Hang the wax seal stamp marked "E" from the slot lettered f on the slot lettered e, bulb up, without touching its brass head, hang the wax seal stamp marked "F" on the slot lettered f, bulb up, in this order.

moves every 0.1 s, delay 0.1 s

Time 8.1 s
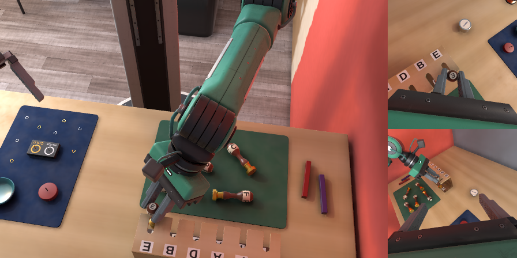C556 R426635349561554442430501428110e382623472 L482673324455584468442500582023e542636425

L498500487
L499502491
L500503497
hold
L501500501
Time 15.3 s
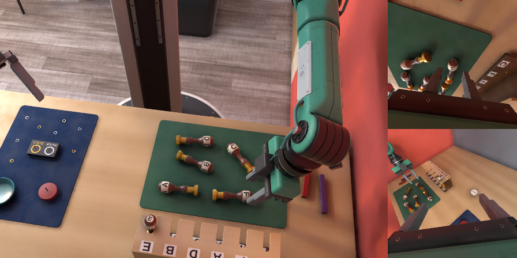C556 R426635349561554442430501428110e382623472 L530690343454589503494500400042e567633432

L494514501500500505500
L494513501
L496511501
L498506501
hold
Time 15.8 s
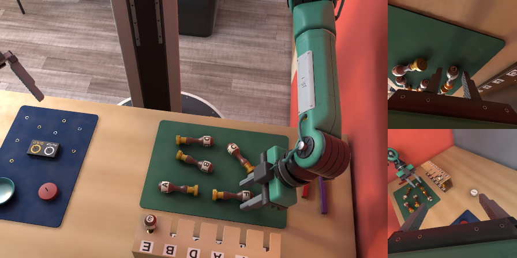C556 R426635349561554442430501428110e382623472 L528697343448585503494500400042e565633431

hold
L500499501500500500470
hold
hold
hold
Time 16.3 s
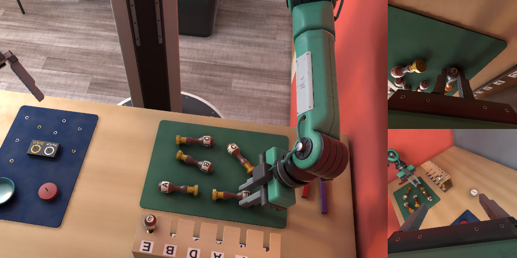C556 R426635349561554442430501428110e382623472 L527697343448585503494500400023e565634431

hold
hold
L500492501
L500483501499500500500
L500477500496502500500
L500476499493505500500
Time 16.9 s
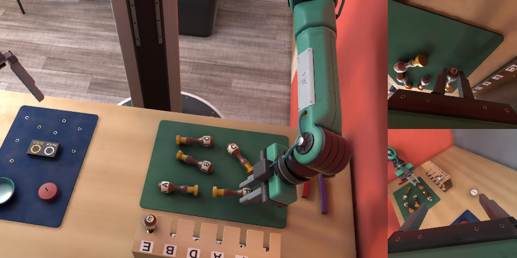C556 R426635349561554442430501428110e382623472 L527693343449586502494499400023e566633432

L499481498489508500500
L499489497486510499500
L500493496484511499500e504500510
L500493496484511499500
L499493496484510498500
